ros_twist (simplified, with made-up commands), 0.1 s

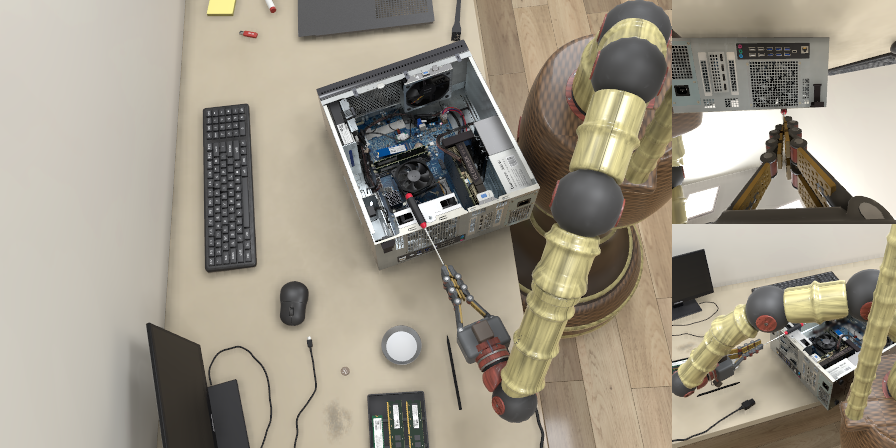R 306 446 181, 56 -83 -5, 83 56 -1, 0. Camera 274 943 1541, 19 -38 -90, -97 -21 -12

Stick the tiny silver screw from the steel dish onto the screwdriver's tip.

twist: {linear: {x: 0.005, y: -0.008, z: 0.000}, angular: {x: 0.00, y: 0.00, z: 0.00}}
gripper: {position: 0.000}
